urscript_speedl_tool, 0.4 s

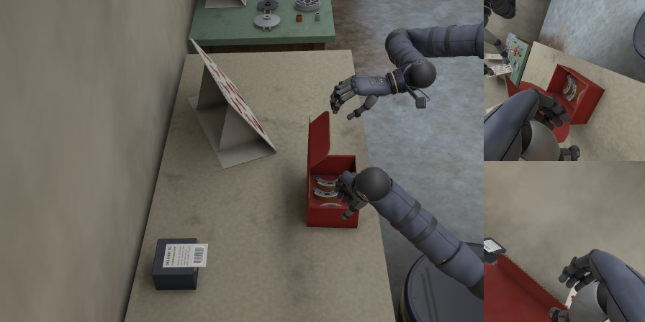R 212 939 1157, -61 79 -1, -79 -61 -9, 38, tips 15 20 124, 21 73 125, 4 73 126, -13 73 122, -27 76 109. L 191 1028 892, -38 92 7, -35 -8 -93, 37, tips 15 -21 125, 21 -73 126, 4 -73 125, -13 -74 122, -28 -76 109. Base. Camera 1251, -5 69 72, 100 7 0

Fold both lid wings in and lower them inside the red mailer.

speedl(in_tool([-0.109, -0.037, -0.011, 0.37, 0.43, -0.96]), a=5) # right
rq_move(155) # right
set_thumb([0.000, 0.000, 0.000]) # right
set_index([0.000, 0.000, 0.000]) # right
set_middle([0.000, 0.000, 0.000]) # right
set_ring([0.000, 0.000, 0.000]) # right
set_little([0.000, 0.000, 0.000]) # right
speedl(in_tool([-0.116, -0.052, 0.027, 0.15, -0.31, 1.05]), a=5) # left
rq_move(156) # left
set_thumb([0.000, 0.000, 0.000]) # left
set_index([0.000, 0.000, 0.000]) # left
set_middle([0.000, 0.000, 0.000]) # left
set_ring([0.000, 0.000, 0.000]) # left
set_little([0.000, 0.000, 0.000]) # left
set_base([0.000, 0.000, 0.000])
